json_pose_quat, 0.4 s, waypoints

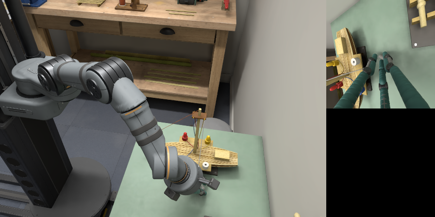R 684 -183 20, 35 36 -86, 51 -84 -15, 22. Base. Camera 650 -666 801, -14 73 -67, 98 19 0
{"arm": {"position": [0.684, -0.183, 0.020], "rotation": [0.137, -0.934, -0.243, -0.224], "gripper": 0.022}, "base": [0.000, 0.000, 0.000]}

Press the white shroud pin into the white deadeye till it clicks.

{"arm": {"position": [0.687, -0.180, 0.016], "rotation": [0.062, -0.957, -0.242, -0.146]}}
